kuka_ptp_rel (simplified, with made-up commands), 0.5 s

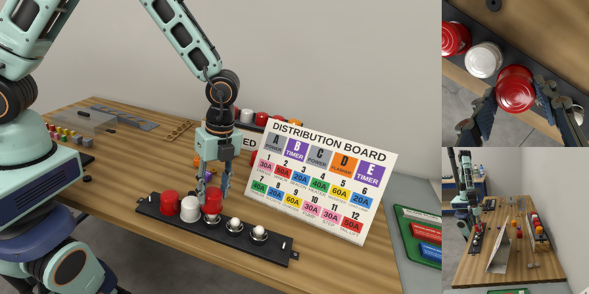R joints 57 31 -14 110 11 41 -126, 203 -426 115, -1 1 -100, 75 -66 -1, 51. Torso joints 435. Base. Camera -302 -611 558, 82 29 -49, 37 -93 8

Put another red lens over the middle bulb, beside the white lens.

PTP_REL {A1 1.70, A2 4.42, A3 1.40, A4 0.10, A5 1.22, A6 -4.52, A7 -1.50}
GRIP(45.9)
